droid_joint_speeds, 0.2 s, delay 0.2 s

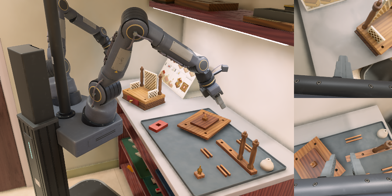R joints 82 11 44 104 139 -25 21, 404 -572 206, 44 -34 -83, -61 -79 0, 34. L joints 13 23 2 99 9 38 109, 528 245 187, 36 -36 -86, -76 -65 -4, 0. Torso joints 540. Base. Camera -566 -1025 707, 67 61 -42, 68 -73 1

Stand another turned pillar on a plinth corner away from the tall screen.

[0.20, 0.28, -0.06, -0.52, 0.11, -0.16, -0.26, 0.69, 0.00, 0.00, 0.00, 0.00, 0.00, 0.00, 0.00, 1.00, 0.000, 0.000, 0.000, 0.00]
